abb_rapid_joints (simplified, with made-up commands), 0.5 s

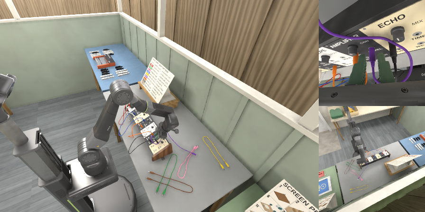R joints 5 41 81 19 79 -167, 497 -29 111, -30 35 -89, -46 -87 -19, 19. Torso joints 460. Base. Camera 164 -660 1012, 37 66 -65, 88 -47 2
MoveAbsJ [5.2,40.5,81.1,19.4,79.4,-167.0], v10, fine, tool0;
g_MoveTo 19.0;
Set_torso [460.5];
Set_base [0.0,0.0,0.0];

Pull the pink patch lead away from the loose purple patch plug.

MoveAbsJ [8.2,34.1,75.1,19.4,90.9,-158.5], v200, fine, tool0;
g_MoveTo 26.0;
Set_base [0.0,0.1,0.0];
